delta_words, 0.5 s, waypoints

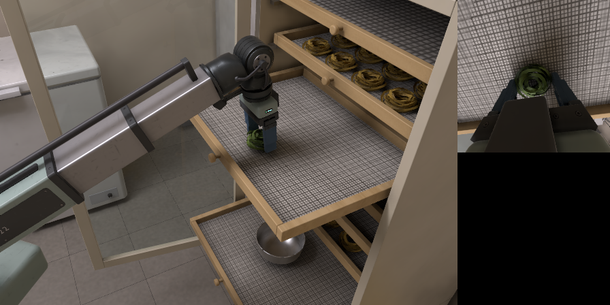R 77 586 780, 13 99 6, 45 0 -89, 73. Camera 1111, 0 63 78, 100 0 0

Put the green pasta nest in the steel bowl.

R left 2 up 6 near 1 close 8
